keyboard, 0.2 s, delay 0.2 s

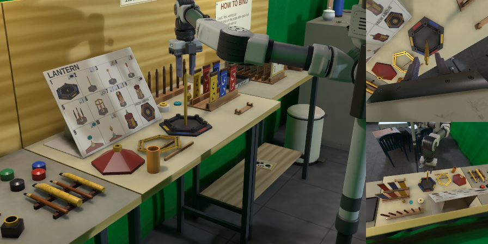R 10 467 1606, 1 100 0, 86 -1 52, 40. Base. Camera 677, 0 38 93, 100 0 0

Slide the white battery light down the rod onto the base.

> a13 f6 w26 i5 q5 j4 z36
